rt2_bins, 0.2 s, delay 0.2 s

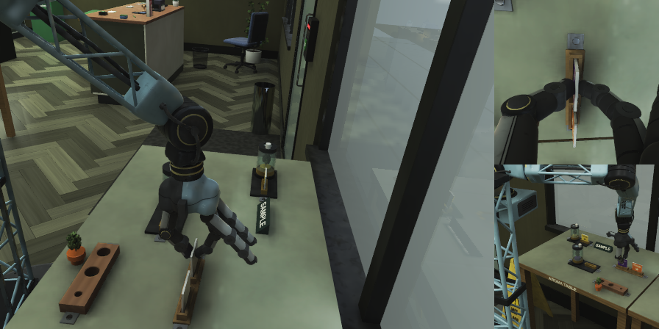R 550 -419 928, 8 -2 -100, 97 -22 9, 0, tips 0 -13 175, 30 114 166, 0 9 178, -30 118 162. Camera 521 -1028 1446, 18 87 -46, 98 -16 8

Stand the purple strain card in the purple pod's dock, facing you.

0 118 153 141 135 127 128 255 128 128 128 128 123 131 128 128 128 128 124 130
